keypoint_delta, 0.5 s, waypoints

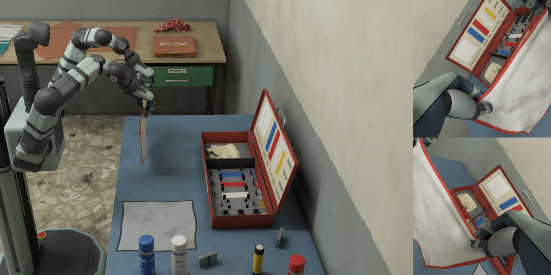R -203 857 1591, 0 100 1, 96 0 28, 0, tips 12 37 104, 19 42 105, 4 39 106, -10 38 102. L -220 855 1778, 1 100 -1, -99 1 13, 0, tips 10 -35 104, 18 -41 105, 2 -39 106, -11 -38 102. Base. Camera 1132, 1 52 86, 100 -3 0

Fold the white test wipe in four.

R500500500501501499501501498t504523489i497484492m500493495r500501500 L500501502501499499501499499t505475488i498515493m502507496r500500500 B501642500
